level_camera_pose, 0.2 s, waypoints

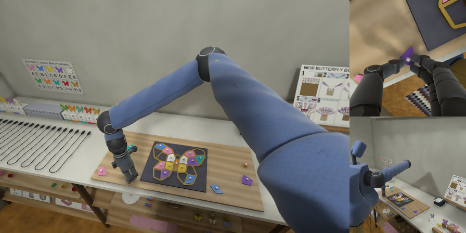R -239 744 450, 0 100 1, 73 1 -68, 12, tips 0 -18 177, 15 17 178, -15 16 178. Head -17 38. Camera 786, 0 62 78, 100 0 0
R440686363500600501573501432012t500500500i500500500m500500500 E500500

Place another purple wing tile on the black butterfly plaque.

R440687363500600501573501432012t500501500
